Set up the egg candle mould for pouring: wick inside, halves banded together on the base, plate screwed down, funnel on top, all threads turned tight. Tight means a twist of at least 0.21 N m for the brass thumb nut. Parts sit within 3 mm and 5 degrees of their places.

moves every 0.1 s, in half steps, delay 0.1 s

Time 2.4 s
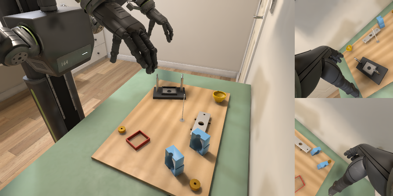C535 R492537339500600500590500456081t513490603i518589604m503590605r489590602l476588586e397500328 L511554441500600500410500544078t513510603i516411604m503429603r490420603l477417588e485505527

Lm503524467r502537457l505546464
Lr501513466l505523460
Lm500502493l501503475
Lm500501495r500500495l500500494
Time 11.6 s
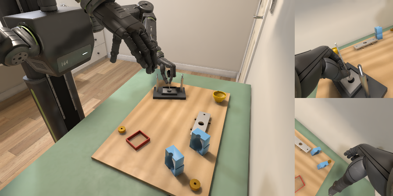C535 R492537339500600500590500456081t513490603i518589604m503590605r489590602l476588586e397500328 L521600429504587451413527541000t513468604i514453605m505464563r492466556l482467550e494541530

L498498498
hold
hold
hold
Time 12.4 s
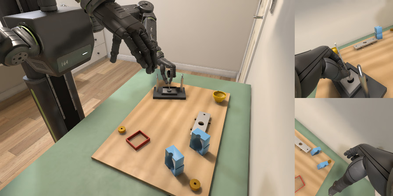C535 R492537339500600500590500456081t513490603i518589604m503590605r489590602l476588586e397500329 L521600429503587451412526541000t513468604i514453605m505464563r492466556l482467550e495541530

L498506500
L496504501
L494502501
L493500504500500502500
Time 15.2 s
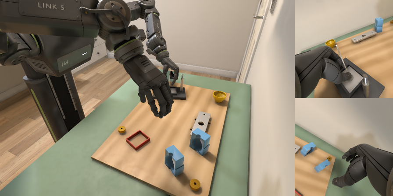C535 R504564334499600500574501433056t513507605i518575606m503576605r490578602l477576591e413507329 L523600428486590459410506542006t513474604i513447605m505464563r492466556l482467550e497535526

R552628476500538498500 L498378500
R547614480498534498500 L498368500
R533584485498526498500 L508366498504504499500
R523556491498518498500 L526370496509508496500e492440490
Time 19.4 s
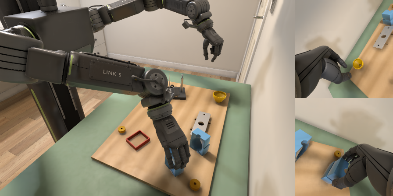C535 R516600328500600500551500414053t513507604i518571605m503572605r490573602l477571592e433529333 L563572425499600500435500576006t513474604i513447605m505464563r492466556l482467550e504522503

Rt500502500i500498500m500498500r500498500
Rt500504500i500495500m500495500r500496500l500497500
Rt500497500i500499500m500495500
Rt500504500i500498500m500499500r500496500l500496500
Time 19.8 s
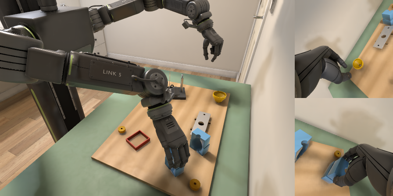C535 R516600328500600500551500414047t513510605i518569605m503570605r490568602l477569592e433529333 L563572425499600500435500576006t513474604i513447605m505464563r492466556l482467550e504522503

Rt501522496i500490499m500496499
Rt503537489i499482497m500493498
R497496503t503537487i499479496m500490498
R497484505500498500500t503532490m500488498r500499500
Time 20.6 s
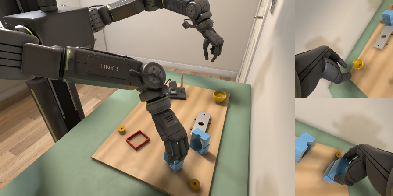C535 R515595332500600500557500418043t513514604i517569605m503569606r490563602l477564592e432527332 L563572425499600500435500576006t513474604i513447605m505464563r492466556l482467550e504522503

R472450635500422502500t500507499i500493499m500496499e474462493
R470454644500416502500t500506500i500494500e479466496
R471456648503416503500t501509499i500493499m500496499e488474501
R472456645503414503500t501515498i500491499m500495499e495476505
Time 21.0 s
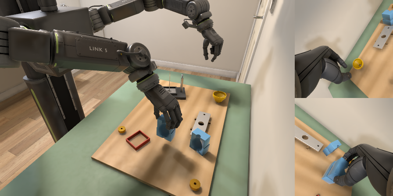C535 R511587353499600499586500448044t512512605i518568605m503569605r490562602l477563592e427521331 L563572425499600500435500576006t513474604i513447605m505464563r492466556l482467550e504522503

R476456642503414503500t501518497i500490499e502478510
R481456637503414503500m500495499e512482516
R484456634501414504500e519486520
R491454629500414502500t501516497e525492523
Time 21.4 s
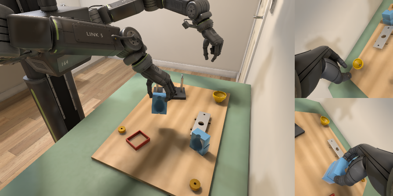C535 R508581376497600499600503493043t512512605i518568605m503569605r490562602l477563592e427517332 L563572425499600500435500576006t513474604i513447605m505464563r492466556l482467550e504522503

R496454622500414502500t501515498e535500527
R501456616502414502500t501514498i500491499e541508530
R506456611502414502500m500495500
R511456606500414502500
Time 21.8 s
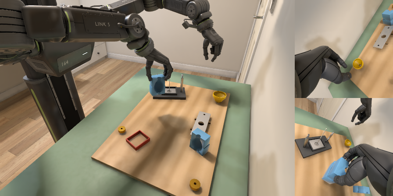C535 R507574395496600497592505540044t512512605i518568605m503569605r490562602l477563592e432515336 L563572425499600500435500576006t513474604i513447605m505464563r492466556l482467550e504522503

R516456601500414502500t501513498
R521456598500414502500
R522456593500414502500i499492499
R524462591500414502500t501512498e572534589
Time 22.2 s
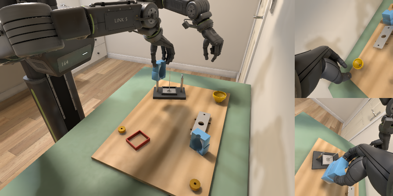C535 R510567411497600494563506577044t512512605i518568605m503569606r490562602l477563592e441520344 L563572425499600500435500576006t513474604i513447605m505464563r492466556l482467550e504522503

R521472589500416500500
R519504580500424500500m500496499
R514538565500438500500t501513498
R509574541500460500500
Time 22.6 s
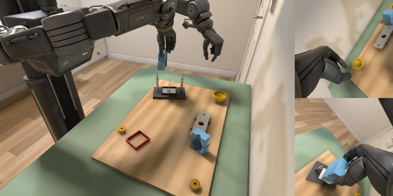C535 R514564425498600493522507597044t513512604i517568605m503569605r490562602l477563592e453525359 L563572425499600500435500576006t513474604i513447605m505464563r492466556l482467550e504522503

R502598520t501514498i500491499m500495499e520556524
R499610506t501515498e507558503
R496608499e506554499
R496588499
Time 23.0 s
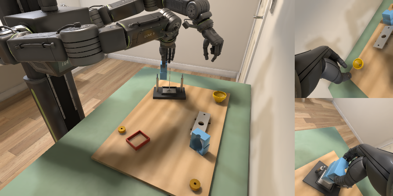C535 R516580429499600493510507599044t513512604i517568605m503569605r490562602l477563592e457534365 L563572425499600500435500576006t513474604i513447605m505464563r492466556l482467550e504522503

R498564498
R498538498
R496520499
R496508499t501513498
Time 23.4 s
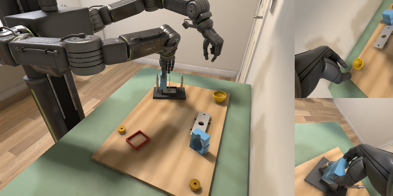C535 R516590429499600493510507599044t513512604i517568605m503569605r490562602l477563592e457541364 L563572425499600500435500576006t513474604i513447605m505464563r492466556l482467550e504522503

hold
hold
hold
R499498496502498502500
R501498494
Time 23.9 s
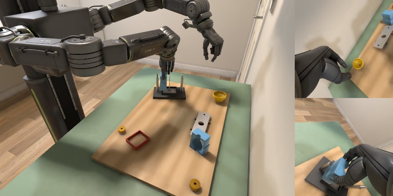C535 R516591429499600493510507599044t513512604i517568605m503569605r490562602l477563592e457541364 L563572425499600500435500576006t513474604i513447605m505464563r492466556l482467550e504522503

R505500495
R509502496500500502500
R512504497
R510506498
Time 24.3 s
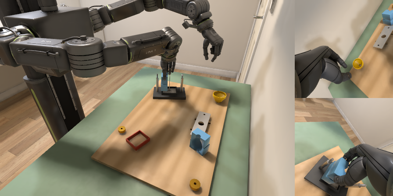C535 R517592428498600494509507599044t513512604i517568605m503568605r490562602l477563592e457542365 L563572425499600500435500576006t513474604i513447605m505464563r492466556l482467550e504522503

R508504498
R503504497
R502504500
R498504500
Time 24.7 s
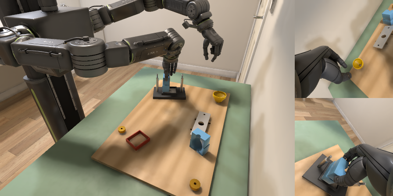C535 R519593428498600494509507599044t513512604i517568605m503568605r490562602l477563592e458543367 L563572425499600500435500576006t513474604i513447605m505464563r492466556l482467550e504522503

R498502502
hold
R498500500502500500500
R496500499504500499500
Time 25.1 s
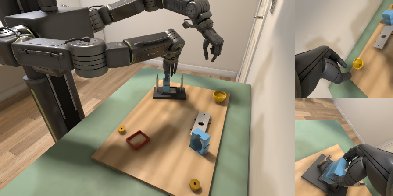C535 R519593429498600494509507599044t513512604i517568605m503568605r490562602l477563592e458544368 L563572425499600500435500576006t513474604i513447605m505464563r492466556l482467550e504522503

R497500495508500498500
R496502493510500498500
R496504491510500500500
R494506491508500500500
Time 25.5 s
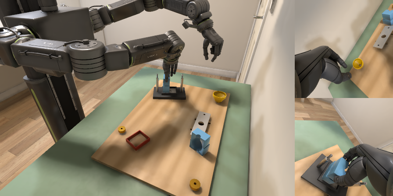C535 R519594428498600498509503600044t513512604i517568605m503568605r490562602l477563592e458545366 L563572425499600500435500576006t513474604i513447605m505464563r492466556l482467550e504522503

R494506493
R493506497
hold
R496502499
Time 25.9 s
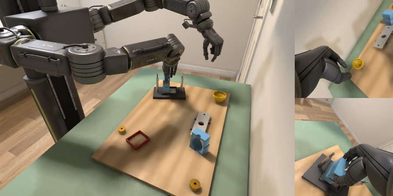C535 R518595427498600500509500600044t513512604i517568605m503568605r490562602l477563592e457547364 L563572425499600500435500576006t513474604i513447605m505464563r492466556l482467550e504522503

hold
hold
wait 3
R495498497
hold
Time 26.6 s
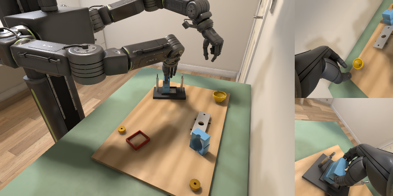C535 R518595427498600500509500600044t513512604i517568605m503568605r490562602l477563592e457547364 L563572425499600500435500576006t513474604i513447605m505464563r492466556l482467550e504522503

hold
R497498497
hold
hold
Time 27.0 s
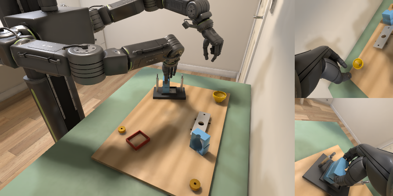C535 R518595427498600501509500600044t513512604i517568605m503569605r490562602l477563592e457547364 L563572425499600500435500576006t513474604i513447605m505464563r492466556l482467550e504522503

R496494499t500513498m501495499
R496490499
R496482499
R496478499
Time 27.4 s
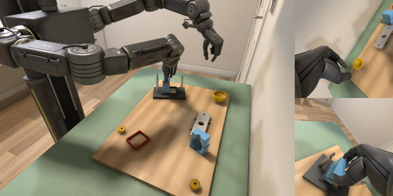C535 R518595427498600501509500600044t513512604i517568605m504569605r490562602l477563592e457547364 L563572425499600500435500576006t513474604i513447605m505464563r492466556l482467550e504522503

R498478498
R498484498
R498488498
hold
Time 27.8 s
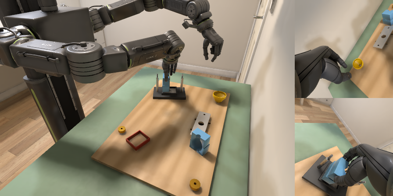C535 R518592427498600500509500600044t512512604i518568605m504569605r490562602l477563592e457546364 L563572425499600500435500576006t513474604i513447605m505464563r492466556l482467550e504522503

hold
hold
hold
R493490504496500501500
R488486509492502502500e504476507
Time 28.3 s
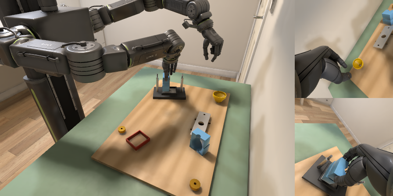C535 R518591427498600500509500600044t512512604i518568605m504569605r490562602l477563592e457545364 L563572425499600500435500576006t513474604i513447605m505464563r492466556l482467550e504522503

R484490512488502503500
R486498509490502502500t501514498
R489504506
hold
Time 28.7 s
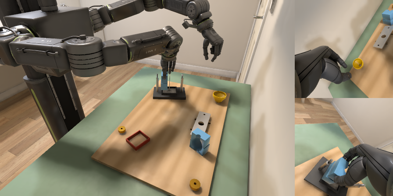C535 R516590429497600495510505599044t512512604i518568605m504569605r490562602l477563592e457542365 L563572425499600500435500576006t513474604i513447605m505464563r492466556l482467550e504522503

R496502501498500500500
hold
hold
hold
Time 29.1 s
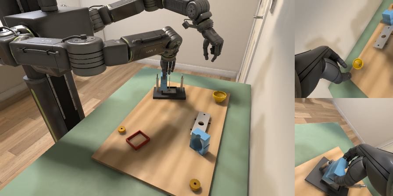C535 R516591429496600494510507599044t512512604i518568605m504569605r490562602l477563592e458542365 L563572425499600500435500576006t513474604i513447605m505464563r492466556l482467550e504522503

R504502499
R508506498
R512508497
R510508498
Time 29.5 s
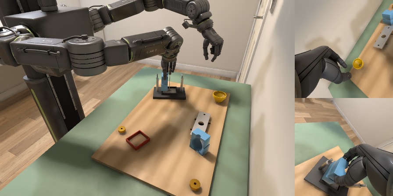C535 R517592429496600494510507599044t512512604i518568605m504569605r490562602l477563592e458542366 L563572425499600500435500576006t513474604i513447605m505464563r492466556l482467550e504522503

R508506498
R504504499
R502502500
R498504500
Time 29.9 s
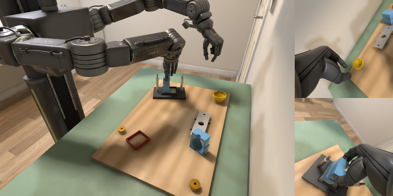C535 R519593429496600494510507599044t512512604i518568605m504569605r490562602l477563592e458543368 L563572425499600500435500576006t513474604i513447605m505464563r492466556l482467550e504522503

R498502500
R497502503
R498500500502500500500
R498500498504500499500
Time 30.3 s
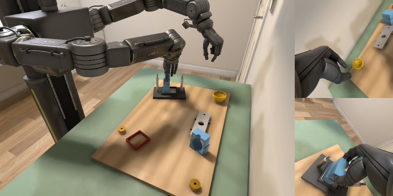C535 R519594429496600494510507599044t512512604i518568605m504569605r490562602l477563592e459544368 L563572425499600500435500576006t513474604i513447605m505464563r492466556l482467550e504522503

R497500495508500498500
R496502493512500499500
R494504491
R494506493508500500500
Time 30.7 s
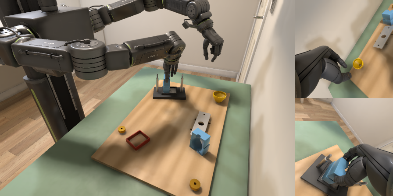C535 R519594428497600498510502599044t512512604i518568605m504569605r490562602l477563592e458545367 L563572425499600500435500576006t513474604i513447605m505464563r492466556l482467550e504522503

R493506495
R495506497t502514498
R495502497502500500500
hold
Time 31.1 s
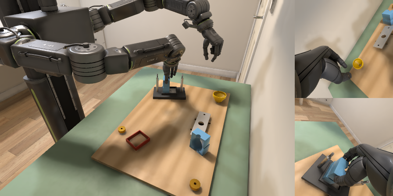C535 R519595428497600501510500600044t513512604i518568605m504568605r490562602l477563592e457547365 L563572425499600500435500576006t513474604i513447605m505464563r492466556l482467550e504522503

hold
hold
Lt500501500i500498500
Lt500509502i500489502m499500507r500501504l501500501
Lt500521502i500478502m498488529r499499521l501502511
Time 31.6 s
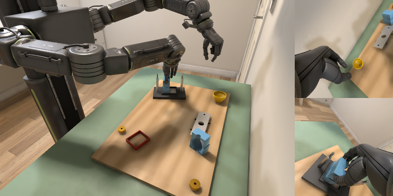C535 R519595428497600501510499600044t513512604i518568605m504568605r490562602l477563592e457547365 L563572425499600500435500576007t513475605i513446605m505464563r492466556l482467550e504522503

Lt500530500i503473500m497469540r497477542l499492531
Lt500528497i503476497m498451533r498449541l494466539
Li504484497m500463515r499449524l492448525
Lm501477502r500469506l495453505
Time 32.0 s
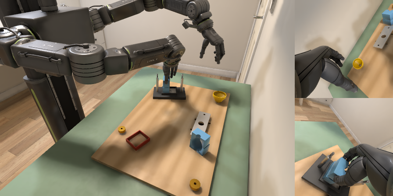C535 R519595428497600501510499600044t513512604i518568605m504568605r490562602l477563592e457547365 L563572425499600500435500576071t513505605i515416606m502427606r489435602l479450589e504522503

Lm501489499r500487499l499476496
Lr500493499l501491496
Rt500507499i500495500m500498500 Lt500495501i500505501m500504500r500504499l501502501
Rt501500500i500499500m500499500 Lt500489501i500511501m500511500r500509499l501506503
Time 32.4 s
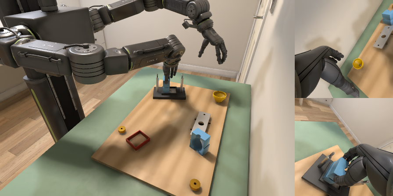C535 R519595428497600501510499600044t513512604i518568605m504568605r490562602l477563592e457547365 L563572425499600500435500576080t512510603i517412605m504411605r489412603l476414587e504522503

R498498500t500499500i500501500m500501500r500501500l500501500 Lt500492501l500504502
Rt500499500i500502500m500502500r500502500l500502500 Lt500495500m500504500l500504502
R498492500t500498500i500503500m500503500r500503500l500503500 Lt500497500m500502500
R498478498t500498500i500503500m500503500r500504500l500504500 Lt500495501i500498500
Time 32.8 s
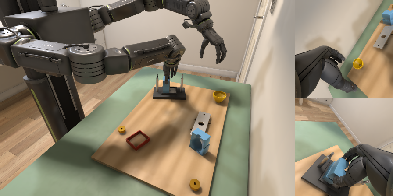C535 R519595428497600501510499600048t513510604i518570605m504570605r490564602l477565592e457547365 L563572425499600500435500576066t513501604i517423606m504422605r489422602l477420590e504522503

R498454498t500493500i500505500m500505500r500510500l500510500 Lt500498500i501500500
R496424499t500495500i500503500m500503500r500510500 Lt500497500i500501500
R496402493500502500500e497446497 Lt500498500i500502500
R494388481500508500500e493436485 Lt500501500i500500499
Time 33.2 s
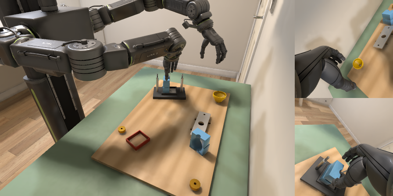C535 R519588428497600501510499600057t513505605i518574605m504574605r490573602l477575592e457545365 L563572425499600500435500576061t513497605i518423606m504423605r489422602l477421590e504522503

R491398451500522500500l500502500
R488422408500540500500 Li500499500
R485454372500558500500 L494502491
R482478350500568500500e423474382 L491504475500500498500
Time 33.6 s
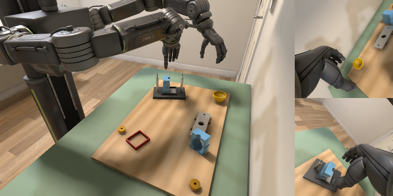C535 R518573419497600501524500597058t513504604i518574605m504574605r490575602l477576591e454535359 L563572425499600499435500576063t513498605i518423605m504423605r489422602l477421590e504522503

R480492343500572500500e414476388 L481512449499500496500
R480498341498572500500e409472401 L470520417497500495500
R480500341498574500500e408474414 L459530386495500495500
R479500339498574500500e410480425 L452534361495502495500
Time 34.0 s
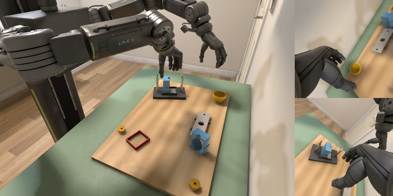C535 R516571394498600502560500580058t513504604i518574605m504574605r490575602l477575592e441530340 L560574416501600499435501576063t513498605i517423605m504423605r489422602l477421590e504522499

R481500338498574500500e413482437 L447538348492502493500
R482500340498572500500e419486448 L445540342492502493500
R480502343498572500500e428486458 L445542342492500493500
R482500342498574498500e433488465 L445540342492500493500
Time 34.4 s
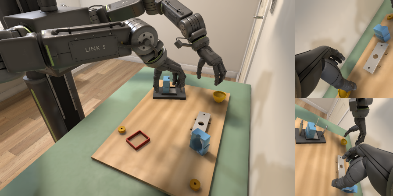C535 R513571367498600502587500549058t513504604i518574605m504574605r490575602l477575592e426527328 L553581392504600496436506576063t513498605i517423605m504423605r489422602l477421590e505522482

R480500343498574498500e441490472 L445540342492500491500
R482500342498574500500e448494478 L445540342492502491500
R482498342498574500500e460494484 L446540346492502491500
R482500342496574501500e469496488 L448536354492502493500e438582364
